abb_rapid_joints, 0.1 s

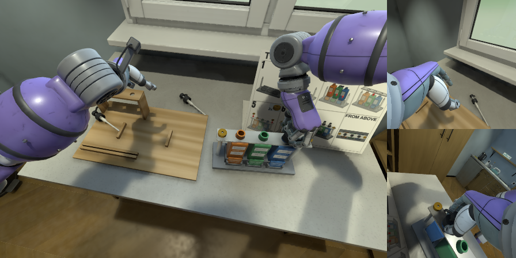R joints 117 38 -115 86 107 -102 -161, 436 -249 162, 0 0 -100, -90 -44 0, 25, tips 15 27 124, 24 67 125, 6 66 125, -10 40 62. L joints 58 43 -39 126 17 -87 108, 541 156 244, 44 -45 -78, -71 -70 0, 26, tips 15 -18 125, 15 -75 125, 6 -43 74, -10 -40 66. Torso joints 456. Base. Head 3 54. Camera 148 4 572, 58 3 -81, 5 -100 0
T_ROB_R: MoveAbsJ [116.5,38.1,-115.0,86.3,107.1,-102.3,-160.5], vmax, fine, tool0;
T_ROB_R: g_MoveTo 24.6;
T_ROB_R: Set_thumb [15.0,26.8,124.3];
T_ROB_R: Set_index [24.2,66.7,125.4];
T_ROB_R: Set_middle [5.8,66.1,124.6];
T_ROB_R: Set_ring [-9.7,40.0,62.4];
T_ROB_L: MoveAbsJ [57.9,43.5,-39.5,126.1,16.8,-86.8,108.0], vmax, fine, tool0;
T_ROB_L: g_MoveTo 26.3;
T_ROB_L: Set_thumb [15.1,-18.1,124.7];
T_ROB_L: Set_index [15.2,-75.3,125.2];
T_ROB_L: Set_middle [6.4,-43.3,74.3];
T_ROB_L: Set_ring [-9.8,-39.9,66.0];
Set_torso [456.1];
Set_base [0.0,0.0,0.0];
Set_head [2.9,54.3];

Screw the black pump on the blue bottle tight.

T_ROB_R: MoveAbsJ [115.3,40.5,-113.6,80.9,116.3,-99.3,-146.8], vmax, fine, tool0;
T_ROB_R: g_MoveTo 9.7;
T_ROB_R: Set_thumb [16.8,43.3,119.8];
T_ROB_R: Set_index [22.8,58.3,123.3];
T_ROB_R: Set_middle [5.7,60.2,122.4];
T_ROB_R: Set_ring [-9.7,40.0,59.6];
T_ROB_L: MoveAbsJ [57.9,43.5,-39.5,126.2,16.7,-86.9,108.0], vmax, fine, tool0;
T_ROB_L: g_MoveTo 26.6;
T_ROB_L: Set_index [15.2,-74.6,125.2];
T_ROB_L: Set_middle [6.5,-43.3,73.8];
T_ROB_L: Set_ring [-9.8,-39.9,66.1];
Set_base [0.0,-0.1,0.0];
Set_head [2.8,54.2];
